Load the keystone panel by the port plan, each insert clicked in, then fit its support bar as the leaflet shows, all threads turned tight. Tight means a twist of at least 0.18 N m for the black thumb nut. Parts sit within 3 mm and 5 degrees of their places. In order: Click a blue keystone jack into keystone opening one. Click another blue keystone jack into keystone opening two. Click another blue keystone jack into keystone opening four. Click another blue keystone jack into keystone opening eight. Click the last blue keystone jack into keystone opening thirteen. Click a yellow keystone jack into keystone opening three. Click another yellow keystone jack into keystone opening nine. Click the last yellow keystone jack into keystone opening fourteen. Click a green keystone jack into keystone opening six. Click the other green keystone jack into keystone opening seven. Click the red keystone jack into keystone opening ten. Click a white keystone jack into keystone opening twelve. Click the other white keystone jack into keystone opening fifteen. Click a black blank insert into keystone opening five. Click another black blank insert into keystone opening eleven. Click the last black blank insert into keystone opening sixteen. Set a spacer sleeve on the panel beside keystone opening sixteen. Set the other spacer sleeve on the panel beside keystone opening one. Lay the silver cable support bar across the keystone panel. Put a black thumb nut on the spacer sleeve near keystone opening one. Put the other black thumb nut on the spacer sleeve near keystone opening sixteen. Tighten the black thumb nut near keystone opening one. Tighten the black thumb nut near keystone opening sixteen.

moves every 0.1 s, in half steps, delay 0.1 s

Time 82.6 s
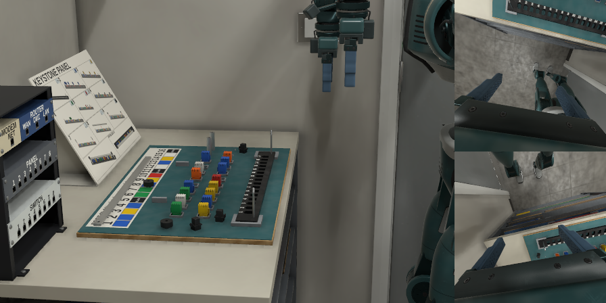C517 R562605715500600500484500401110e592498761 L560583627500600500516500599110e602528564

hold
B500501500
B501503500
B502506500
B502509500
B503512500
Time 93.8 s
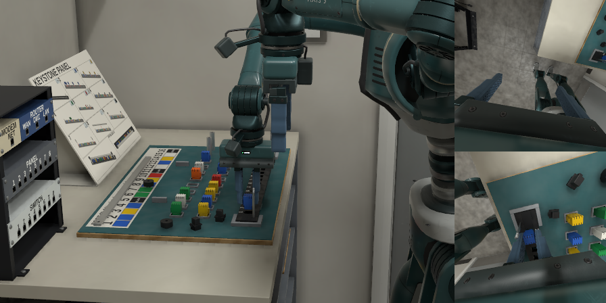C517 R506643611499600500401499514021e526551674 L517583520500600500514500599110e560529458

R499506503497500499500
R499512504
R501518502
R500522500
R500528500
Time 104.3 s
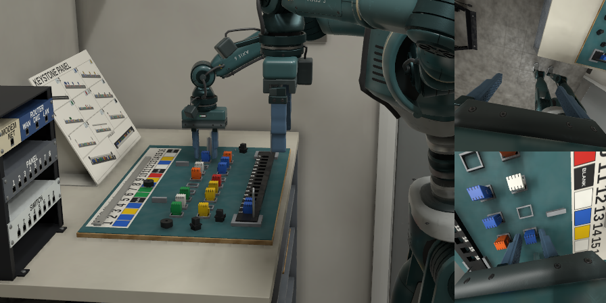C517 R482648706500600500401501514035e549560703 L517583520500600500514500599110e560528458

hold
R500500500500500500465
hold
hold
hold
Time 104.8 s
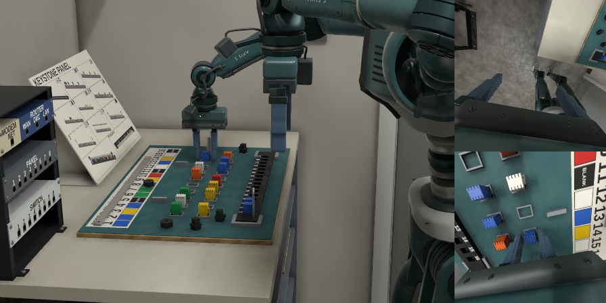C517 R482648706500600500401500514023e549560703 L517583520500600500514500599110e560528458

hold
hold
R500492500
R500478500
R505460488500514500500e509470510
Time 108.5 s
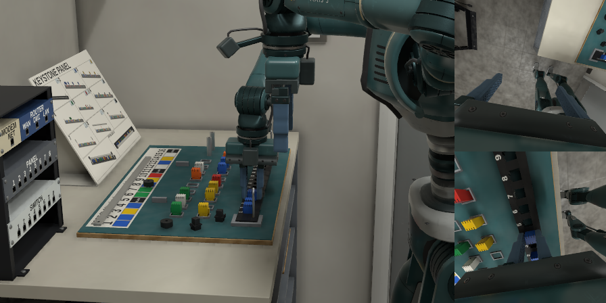C517 R509648631498600500599502486021e538559692 L517583520500600500514500599110e560528458

R500504500
R500502500
hold
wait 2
R500502500500500500514
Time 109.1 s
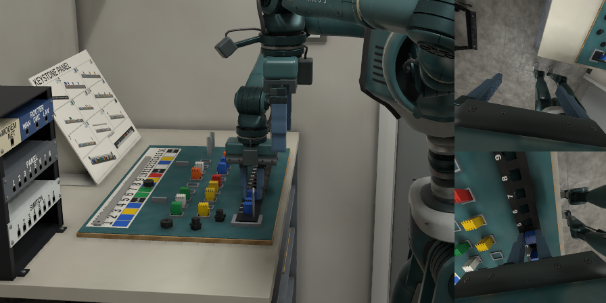C517 R509648631498600500599502486021e538559692 L517583520500600500514500599110e560528458

hold
hold
hold
R500492500
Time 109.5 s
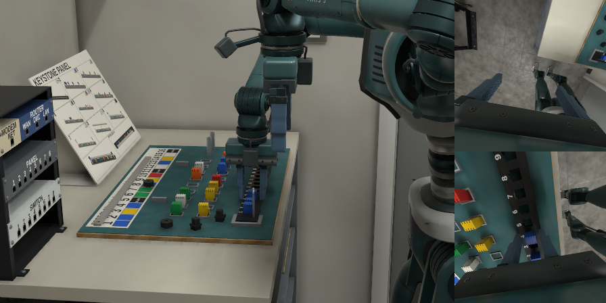C517 R509648631498600500599502486035e538559692 L517583520500600500514500599110e560528458

R500464500
R496436508
R489430533
R481444565
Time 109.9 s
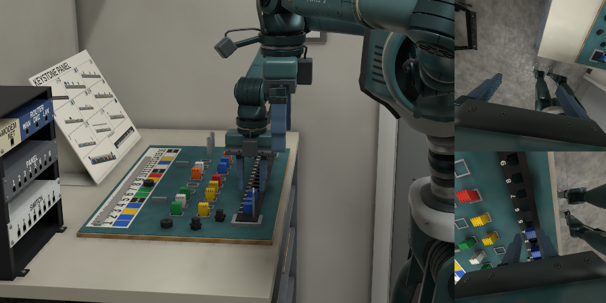C517 R508639633498600500599502486035e541553696 L517583520500600500514500599110e560528458

R472474589499500498500
R468504603e546496538
R467524607
R466528605
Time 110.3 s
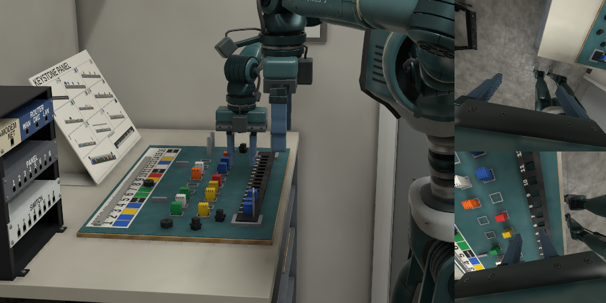C517 R502635652499600500599501486035e551552704 L517583520500600500514500599110e560528458

R466530605
R468524603
R472516589
R477510566
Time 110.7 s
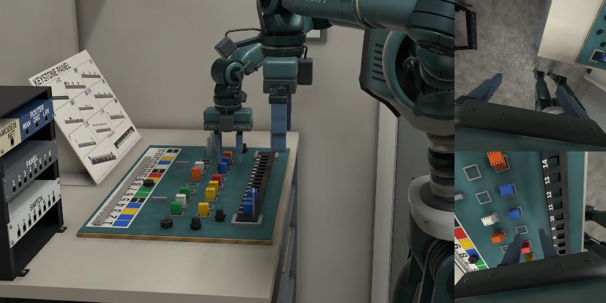C517 R495641675500600500599500486035e556555708 L517583520500600500514500599110e560528458

R488504533
hold
R500500500500500500500
hold
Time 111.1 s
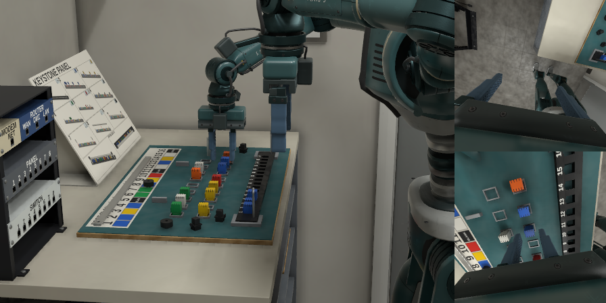C517 R493641681499600500599501486035e557556708 L517583520500600500514500599110e560528458

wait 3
R499500498
hold
hold
R500502500
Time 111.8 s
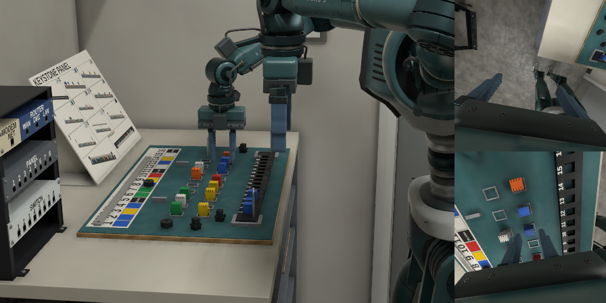C517 R493641681499600500599501486035e557556708 L517583520500600500514500599110e560528458

R498512501
R496526501503500501500
R496530501
R498528501
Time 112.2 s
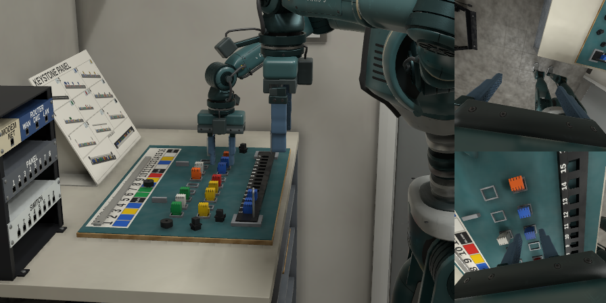C517 R492646681499600501599501486035e555558707 L517583520500600500514500599110e560528458

R500516500
hold
hold
R500500500500500500465
hold
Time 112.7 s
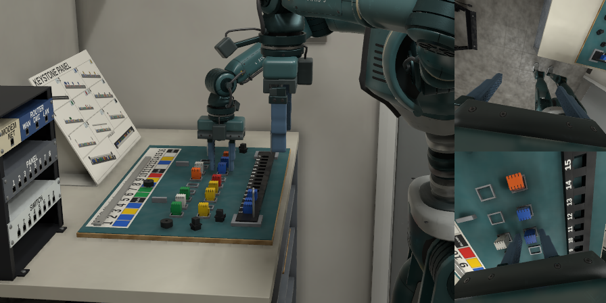C517 R492648681499600501599501486035e555559707 L517583520500600500514500599110e560528458

hold
hold
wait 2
R500498500
R500484500
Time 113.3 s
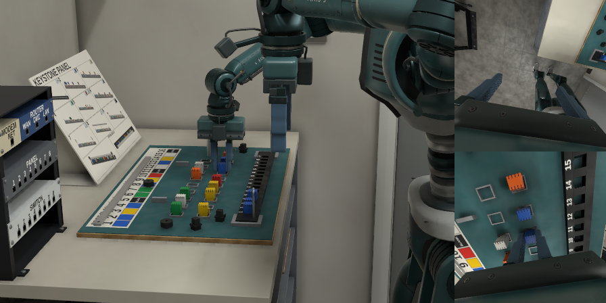C517 R492648681499600501599501486021e555559707 L517583520500600500514500599110e560528458

R505470494e506480505 Le501500502
R528462468
R552464439499500498500
R568484417
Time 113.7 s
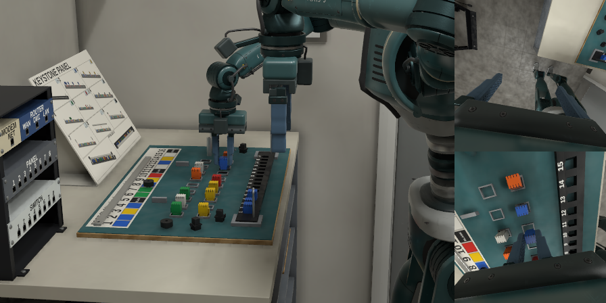C517 R496642677499600501599501486021e558554709 L517583520500600500514500599110e560528458

R575508411
R566516423
R550512440
R529508466
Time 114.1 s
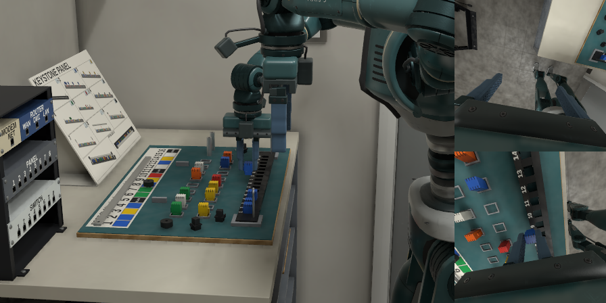C517 R511642659499600501599501486021e558555708 L517583520500600500514500599110e560528458

hold
hold
hold
hold
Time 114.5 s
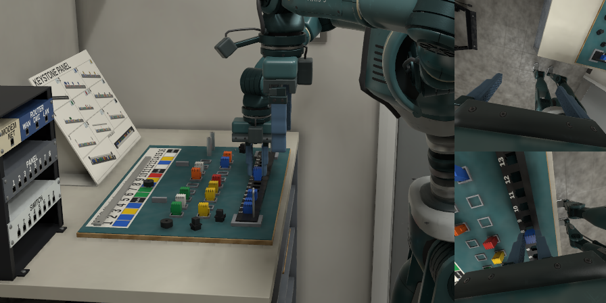C517 R513643657499600500599501486021e557556708 L517583520500600500514500599110e560528458

hold
hold
R499500503
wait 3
R500506500
R501512502e496500499
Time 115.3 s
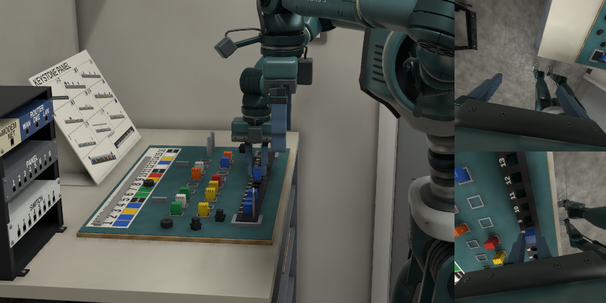C517 R513643657499600501599501486021e557556708 L517583520500600500514500599110e560528458

R501518502e495500497
R498520501
R500528500
R500532500
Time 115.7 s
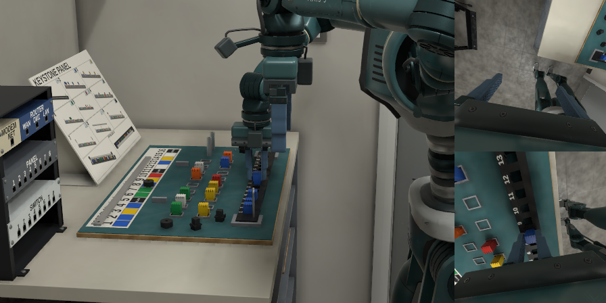C517 R513647657499600500599501486021e556557707 L517583520500600500514500599110e560528458

R500524500
R501522502
R501512502
R501504502
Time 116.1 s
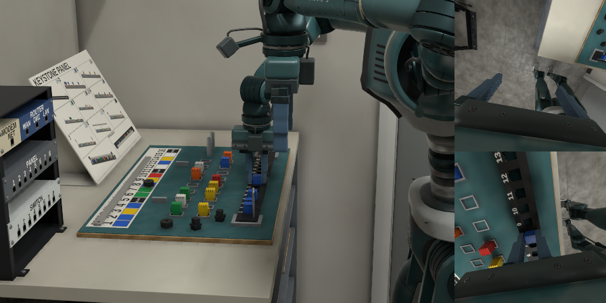C517 R513648657499600501599501486021e556557707 L517583520500600500514500599110e560528458

R500502500
hold
R500500500
hold
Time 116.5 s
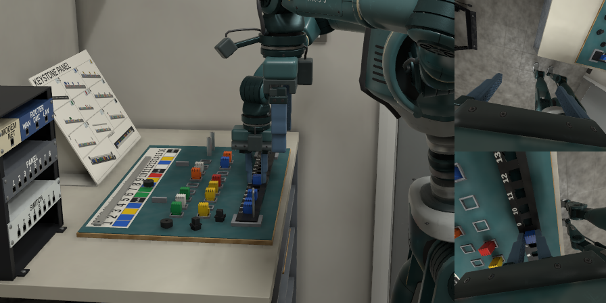C517 R513648657499600501599501486021e556557707 L517583520500600500514500599110e560528458

R500500500498500501514
hold
hold
hold
R500496500
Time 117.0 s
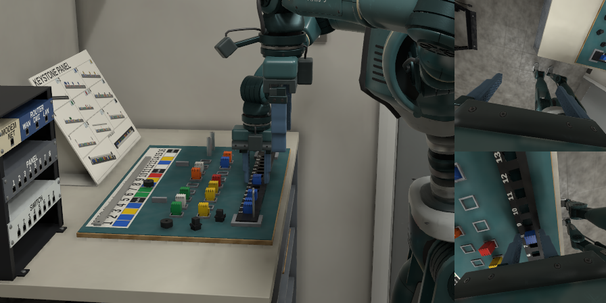C517 R513648657499600500599501486035e556557708 L517583520500600500514500599110e560528458

R500470500
R497442505
R482438535
R465452568e527476512
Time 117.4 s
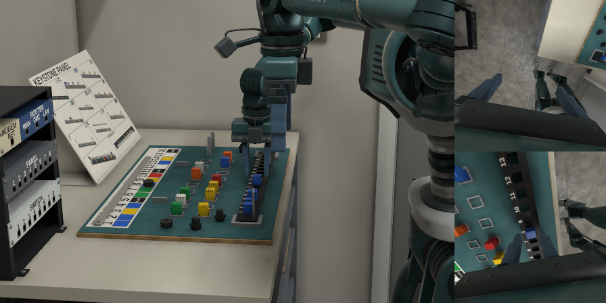C517 R512639658498600500599501486035e560554710 L517583520500600500514500599110e560528458

R454476588
R451498595
R449514598
R451522595
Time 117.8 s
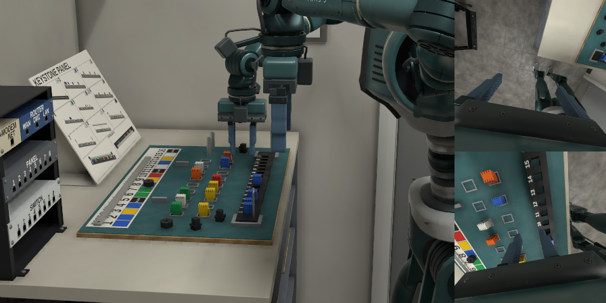C517 R502636677499600500599501486035e564553711 L517583520500600500514500599110e560528458

R460528578
R471528555
R486520530
hold
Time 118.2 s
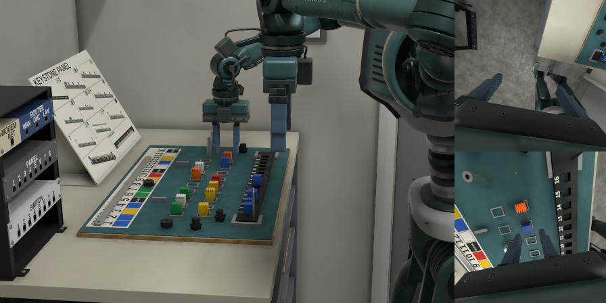C517 R495641692499600499599501486035e561556710 L517583520500600500514500599110e560528458

hold
R499500498502500499500
R500500500
hold
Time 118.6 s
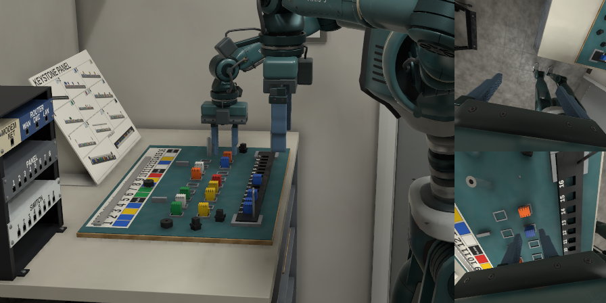C517 R494642693499600500599501486035e561556710 L517583520500600500514500599110e560528458

R500502500
R497514499
R497526499
R498530501
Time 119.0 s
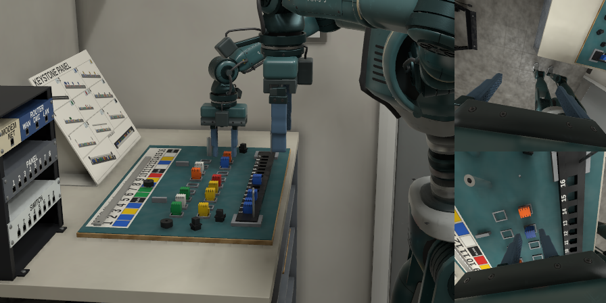C517 R494644693500600500599500486035e560557710 L517583520500600500514500599110e560528458

R500526500
R500516500
hold
hold
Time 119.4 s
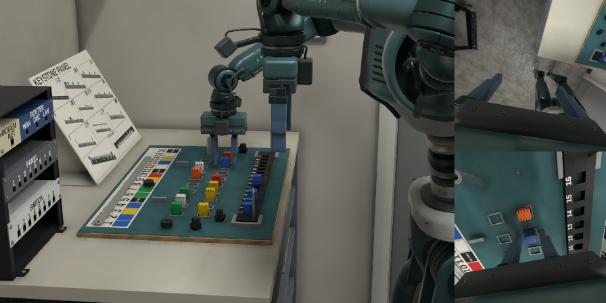C517 R494648693500600500599500486035e559559709 L517583520500600500514500599110e560528458

hold
R500500500500498500465
hold
hold
hold
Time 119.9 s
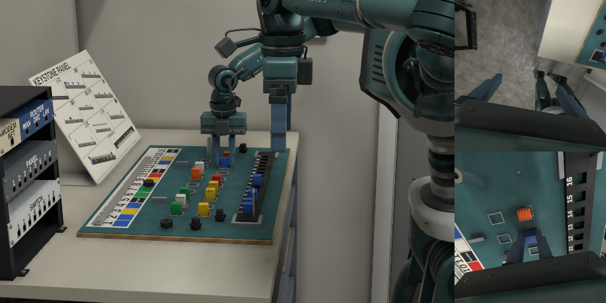C517 R494648693500600500599500487022e559559709 L517583520500600500514500599110e560528458

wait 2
R500492500
R500476500
R516464497e519478513
R544460492
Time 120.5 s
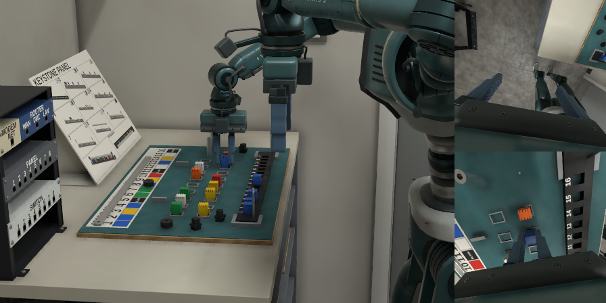C517 R494645693499600500599501487021e561556710 L517583520500600500514500599110e560528458

R568474489
R586500487
R584516488
R570516488
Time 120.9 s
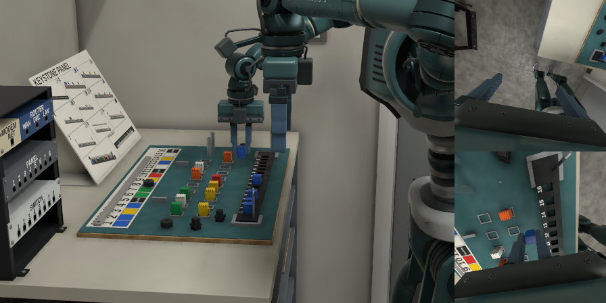C517 R510641691499600501599501487021e575555716 L517583520500600500514500599110e560528458

R546510492
R520504496
hold
hold
